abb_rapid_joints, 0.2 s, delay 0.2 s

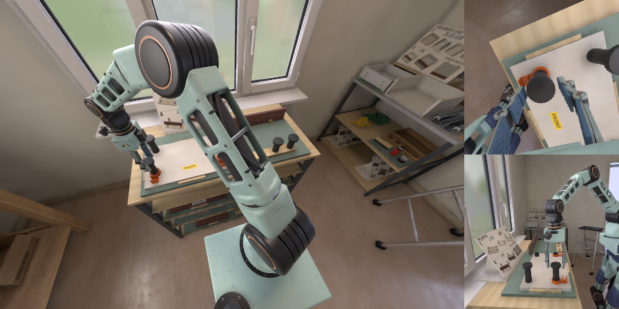R joints -23 40 22 86 -17 57 146, 470 343 137, 0 0 -100, 99 -12 0, 64. Torso joints 427. Base. Head -17 52. Camera -8 113 676, 59 -18 -79, -30 -95 0
MoveAbsJ [-23.1,39.8,22.1,86.0,-16.8,57.3,146.4], vmax, fine, tool0;
g_MoveTo 63.7;
Set_torso [426.8];
Set_base [0.0,0.0,0.0];
Set_head [-17.4,51.9];

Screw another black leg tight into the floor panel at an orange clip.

MoveAbsJ [-15.9,42.2,33.4,86.1,-25.5,59.2,101.5], vmax, fine, tool0;
Set_base [-0.1,-0.1,0.0];
